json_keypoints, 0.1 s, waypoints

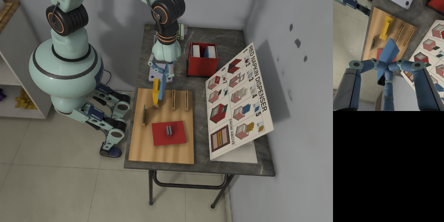R 368 -223 262, 1 -1 -100, 99 -14 1, 3, tips 0 -12 133, 7 5 133, -6 5 133. Base. Camera 373 -838 901, 1 57 -82, 100 5 4
{"arm": {"points": [366.2, -221.6, 381.7, 356.1, -221.3, 261.6, 379.1, -224.6, 261.9], "thumb": [0.0, -12.5, 132.6], "index": [7.1, 4.7, 132.9], "middle": [-6.5, 4.5, 133.0]}, "base": [0.0, 0.0, 0.000]}

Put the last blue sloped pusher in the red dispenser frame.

{"arm": {"points": [389.5, -194.6, 385.1, 380.9, -193.0, 265.0, 400.8, -195.5, 265.2], "thumb": [0.0, -7.6, 130.0], "index": [1.7, 0.7, 128.2], "middle": [-0.9, 0.6, 128.2]}, "base": [0.1, -0.2, 0.000]}
